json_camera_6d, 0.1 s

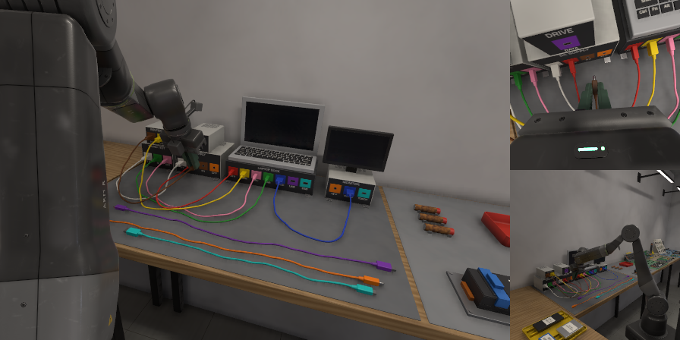R -182 -19 806, 12 67 73, 92 21 -34, 10. Base. Camera 392, 6 -91 -40
{"arm": {"position": [-0.182, -0.019, 0.806], "rotation": [0.378, -0.712, 0.592, 0.918, 0.207, -0.338], "gripper": 0.010}, "base": [0.000, 0.000, 0.000]}

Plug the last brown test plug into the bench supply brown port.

{"arm": {"position": [-0.180, -0.010, 0.834], "rotation": [0.286, -0.727, 0.624, 0.956, 0.173, -0.236], "gripper": 0.000}, "base": [0.000, 0.000, 0.000]}
